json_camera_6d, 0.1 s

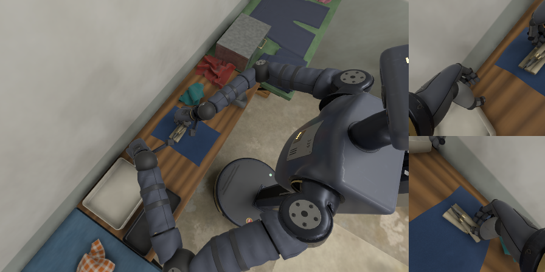R -109 -56 913, -9 37 93, -92 -39 7, 10, tips 15 35 125, 21 60 125, 4 59 125, -13 56 122, -28 56 109. L -252 71 790, -7 38 92, 63 74 -26, 40, tips 15 -19 124, 21 -75 126, 4 -74 126, -13 -75 122, -28 -77 109. Base. Camera 876, 7 -38 -92
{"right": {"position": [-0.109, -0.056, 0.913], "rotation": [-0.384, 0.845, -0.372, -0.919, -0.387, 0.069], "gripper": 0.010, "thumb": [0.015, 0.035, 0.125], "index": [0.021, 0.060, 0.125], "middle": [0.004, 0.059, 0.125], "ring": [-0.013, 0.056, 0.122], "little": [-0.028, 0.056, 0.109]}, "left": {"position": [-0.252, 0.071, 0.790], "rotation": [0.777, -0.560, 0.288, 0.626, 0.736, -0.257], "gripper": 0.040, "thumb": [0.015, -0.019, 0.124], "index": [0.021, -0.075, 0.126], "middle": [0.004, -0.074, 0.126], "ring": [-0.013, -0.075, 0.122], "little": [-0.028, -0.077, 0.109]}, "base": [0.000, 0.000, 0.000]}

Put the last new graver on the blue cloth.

{"right": {"position": [-0.109, -0.056, 0.913], "rotation": [-0.384, 0.845, -0.372, -0.919, -0.388, 0.069], "gripper": 0.013, "thumb": [0.015, 0.033, 0.125], "index": [0.021, 0.062, 0.125], "middle": [0.004, 0.061, 0.125], "ring": [-0.013, 0.058, 0.122], "little": [-0.028, 0.059, 0.109]}, "left": {"position": [-0.252, 0.071, 0.790], "rotation": [0.777, -0.560, 0.288, 0.626, 0.736, -0.257], "gripper": 0.041, "thumb": [0.015, -0.019, 0.125], "index": [0.021, -0.075, 0.126], "middle": [0.004, -0.074, 0.126], "ring": [-0.012, -0.075, 0.122], "little": [-0.027, -0.077, 0.109]}, "base": [0.000, 0.000, 0.000]}
